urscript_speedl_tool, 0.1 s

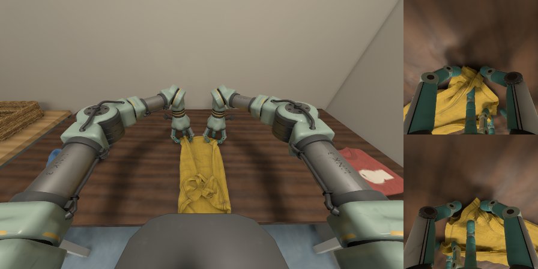R 62 476 524, -7 100 1, -7 1 -100, 42, tips 0 -29 147, 25 14 147, -25 14 146. L -93 476 528, 6 100 2, -4 -2 100, 42, tips 0 29 147, 25 -15 146, -25 -14 147. Base. Head 0 40. Camera 1293, 0 65 76, 100 0 0

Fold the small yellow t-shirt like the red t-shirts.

speedl(in_tool([-0.002, 0.005, 0.007, 0.00, 0.00, 0.00]), a=5) # right
rq_move(191) # right
set_thumb([0.000, 0.051, 0.000]) # right
set_index([-0.040, -0.022, -0.001]) # right
set_middle([0.035, -0.018, -0.002]) # right
speedl(in_tool([-0.009, -0.006, 0.000, 0.00, 0.00, 0.00]), a=5) # left
rq_move(190) # left
set_thumb([0.000, -0.044, 0.001]) # left
set_index([-0.028, 0.018, -0.001]) # left
set_middle([0.035, 0.017, 0.001]) # left
set_base([0.000, 0.000, 0.00])
set_head([0.00, 0.00])
